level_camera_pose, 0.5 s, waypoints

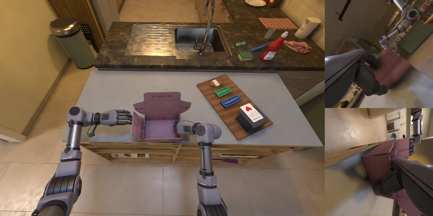R 110 731 325, -8 76 64, -99 2 -15, 5, tips 16 39 123, 22 60 125, 5 58 125, -12 57 122, -31 61 109. L -198 666 318, 69 69 20, -72 68 14, 55, tips 15 -13 125, 24 -81 126, 5 -83 125, -14 -82 122, -35 -81 109. Base. Head 0 58. Camera 1597, 0 85 53, 100 0 0
R527683331492576564401502485005t500500500i500500500m500500500r500500500l500500500 L450667329569569520428568514055t500500500i500500500m500500500r500500500l500500500 B500500500 E500500

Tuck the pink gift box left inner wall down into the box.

R527683331491576564401502485000t502510497i500495498m500497499r500499499l500499500 L469664330575564517434573514054m500502500
